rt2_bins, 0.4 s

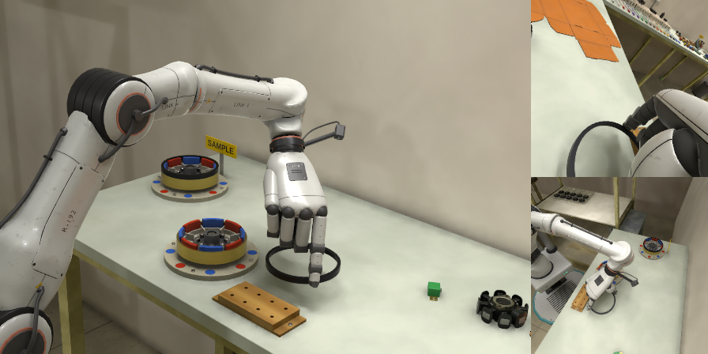R 611 123 910, 0 -1 -100, -25 -97 1, 93, tips 21 -10 176, 21 146 177, 9 63 91, -14 61 81, -31 59 73. Base. Camera 12 -907 1544, 41 83 -37, 90 -43 4

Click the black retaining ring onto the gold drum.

0 88 182 157 128 128 136 108 128 128 128 128 128 128 128 128 128 128 128 128 128 128 128 128 128 128
